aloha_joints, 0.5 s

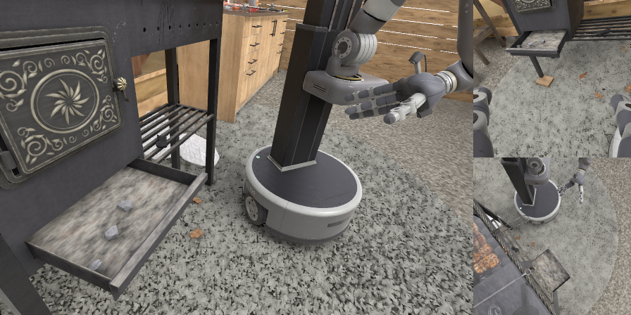R joints -4 20 -3 134 -88 87 -123, 366 -228 259, -25 -86 -44, -87 40 -29, 152, tips 0 -93 176, 30 125 157, 0 90 178, -30 125 157. Torso joints 483. Camera 739 -823 470, -73 41 -54, 43 90 10
[-0.071, 0.347, -0.048, 2.344, -1.529, 1.517, -2.139, 1.00, 0.000, -0.093, 0.176, 0.030, 0.125, 0.157, 0.000, 0.090, 0.178, -0.030, 0.125, 0.157, 0.483]

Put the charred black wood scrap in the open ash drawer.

[-0.040, 0.499, -0.261, 2.347, -1.454, 1.124, -1.972, 1.00, 0.000, -0.092, 0.176, 0.030, 0.125, 0.157, 0.000, 0.090, 0.178, -0.030, 0.125, 0.157, 0.483]
